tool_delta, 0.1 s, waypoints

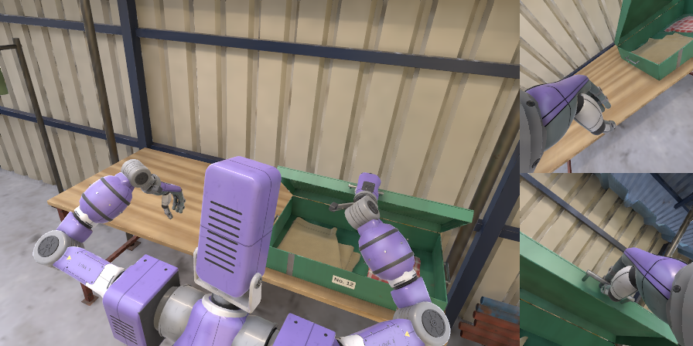R 368 557 921, 30 65 70, 26 -76 60, 0, tips 15 44 122, 21 49 125, 5 43 122, -11 45 120. L -267 685 932, 9 99 -5, -52 0 -85, 27, tips 15 -26 124, 21 -68 125, 4 -68 125, -13 -69 122. Base. Camera 947, 2 48 87, 100 -4 0

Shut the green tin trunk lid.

R502477493500500500500t505534479i497474485m501493496r500498499 L500502500501500500501t500501500i500500500m500500500r501501500 B500500500
